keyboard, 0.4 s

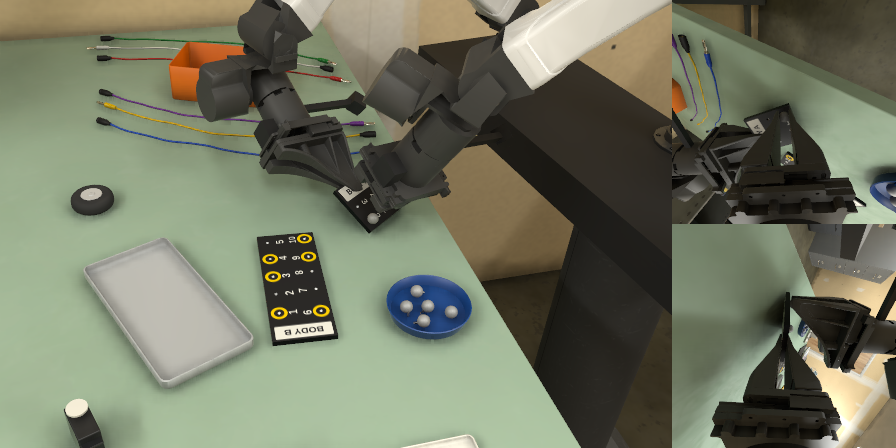R 38 529 783, 47 49 -73, 40 -86 -32, 5. L 98 540 771, -40 86 32, 48 49 -73, 13. Camera 563, 2 60 80, 100 -3 0

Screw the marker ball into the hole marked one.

R> x5 L> f1 s2 k20 e42 j15 x1
